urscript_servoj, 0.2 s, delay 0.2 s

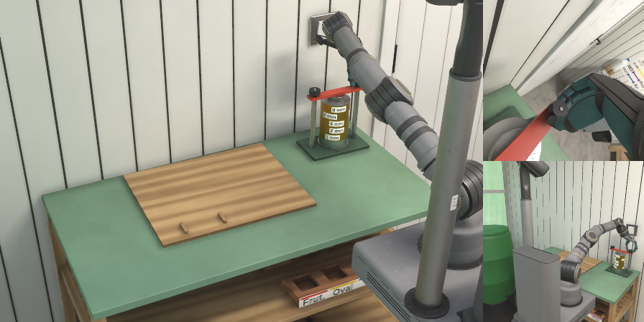R joints -15 62 -56 34 14 81 66, 635 -109 194, 0 0 -100, 19 -98 0, 25, tips 13 20 105, 18 57 105, 3 57 105. Torso joints 574. Base. Camera -918 964 1096, 77 -36 -53, -42 -91 -1
servoj([-0.2650, 1.0755, -0.9821, 0.5989, 0.2446, 1.4192, 1.1599])
rq_move(177)
set_thumb([0.013, 0.020, 0.105])
set_index([0.018, 0.057, 0.105])
set_middle([0.003, 0.057, 0.105])
set_torso([0.574])
set_base([0.000, 0.000, 0.0000])

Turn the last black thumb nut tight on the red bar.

servoj([-0.3169, 1.0220, -0.9781, 0.7246, 0.2327, 1.3171, 1.0761])
rq_move(168)
set_thumb([0.013, 0.019, 0.105])
set_index([0.018, 0.059, 0.105])
set_middle([0.003, 0.058, 0.105])
set_base([0.000, 0.000, -0.0001])
